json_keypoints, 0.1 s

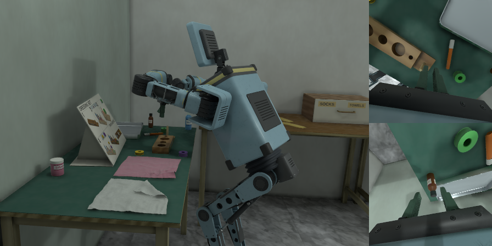R 646 -132 901, 48 28 -83, -50 87 0, 49. L 478 66 920, -1 11 -99, 76 -64 -8, 14. Base. Camera -697 1607 1316, 54 -81 -22, -83 -56 3
{"right": {"points": [587.9, -164.8, 1000.7, 663.0, -161.6, 901.1, 628.8, -102.0, 900.9]}, "left": {"points": [478.4, 52.7, 1038.7, 490.5, 55.6, 918.2, 464.8, 77.1, 920.8]}, "base": [0.0, 0.0, 0.000]}

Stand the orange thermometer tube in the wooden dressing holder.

{"left": {"points": [506.4, 70.1, 1021.1, 513.6, 55.7, 900.4, 481.0, 81.5, 902.5]}}
